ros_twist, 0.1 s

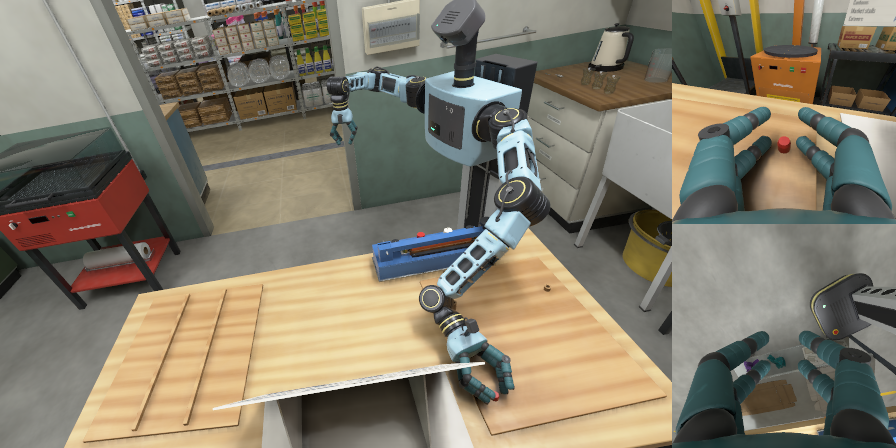R 363 -339 192, 0 0 -100, -87 50 0, 30, tips 19 -23 131, 19 23 131, -19 24 131, -19 -24 131. L 462 699 38, 0 97 -24, 100 0 0, 28, tips 19 22 131, 19 -22 131, -19 -22 131, -19 22 131. Base. Camera 798 950 770, -20 -78 -60, -93 35 -14

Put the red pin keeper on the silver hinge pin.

right_twist: {linear: {x: 0.000, y: 0.000, z: 0.000}, angular: {x: 0.00, y: 0.00, z: 0.00}}
right_gripper: {position: 0.030}
right_thumb: {thumb_x: 0.000, thumb_y: 0.000, thumb_z: 0.000}
right_index: {index_x: 0.000, index_y: 0.000, index_z: 0.000}
right_middle: {middle_x: 0.000, middle_y: 0.000, middle_z: 0.000}
right_ring: {ring_x: 0.000, ring_y: 0.000, ring_z: 0.000}
left_twist: {linear: {x: 0.000, y: 0.000, z: 0.000}, angular: {x: -0.02, y: 0.04, z: 0.00}}
left_gripper: {position: 0.020}
left_thumb: {thumb_x: 0.000, thumb_y: -0.020, thumb_z: 0.000}
left_index: {index_x: 0.000, index_y: 0.027, index_z: 0.000}
left_middle: {middle_x: 0.000, middle_y: 0.020, middle_z: 0.000}
left_ring: {ring_x: 0.000, ring_y: -0.024, ring_z: 0.000}
cmd_vel: {linear: {x: 0.000, y: 0.000}, angular: {z: 0.00}}
